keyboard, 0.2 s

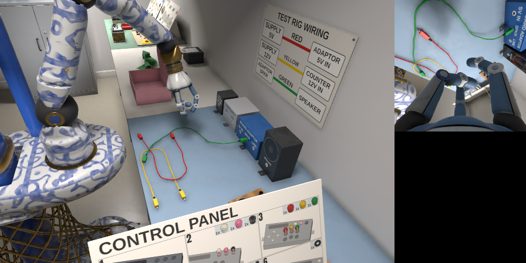R -23 517 823, 28 93 -25, 70 -37 -61, 31, tips 0 24 115, 20 12 146, -20 12 147. Base. Camera 669, 2 60 80, 100 -4 0

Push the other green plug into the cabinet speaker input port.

> a11 f4 s7 e6
